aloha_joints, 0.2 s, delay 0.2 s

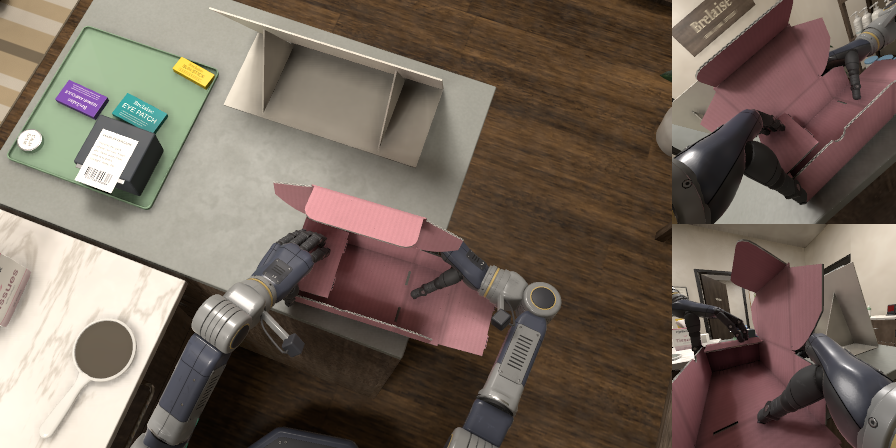R joints 22 35 -6 46 88 -88 -56, 551 -132 928, -14 85 -51, 73 44 53, 96, tips 20 -11 124, 22 103 125, 4 107 126, -13 107 122, -28 105 102. L joints 13 12 -31 112 12 -69 -1, 488 46 964, 24 -17 -96, -88 38 -29, 96, tips 14 13 123, 21 -98 126, 4 -107 125, -13 -107 122, -28 -104 102. Torso joints 629. Base. Camera 190 -58 2096, 33 6 -94, 19 -98 0
[0.229, 0.202, -0.543, 1.963, 0.215, -1.199, -0.020, 1.00, 0.014, 0.013, 0.123, 0.021, -0.098, 0.126, 0.004, -0.107, 0.125, -0.013, -0.107, 0.122, -0.028, -0.104, 0.102, 0.385, 0.608, -0.098, 0.801, 1.544, -1.540, -0.984, 1.00, 0.020, -0.011, 0.124, 0.022, 0.103, 0.125, 0.004, 0.107, 0.126, -0.013, 0.107, 0.122, -0.028, 0.105, 0.102, 0.629, 0.000, 0.000, 0.000]

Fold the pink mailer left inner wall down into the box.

[0.293, 0.259, -0.534, 1.921, 0.426, -1.307, -0.303, 1.00, 0.015, 0.010, 0.124, 0.021, -0.097, 0.126, 0.004, -0.107, 0.125, -0.013, -0.107, 0.121, -0.028, -0.104, 0.102, 0.377, 0.608, -0.093, 0.772, 1.555, -1.537, -1.037, 1.00, -0.001, -0.013, 0.120, 0.022, 0.103, 0.126, 0.004, 0.107, 0.126, -0.013, 0.106, 0.122, -0.028, 0.104, 0.103, 0.628, 0.000, 0.000, 0.000]
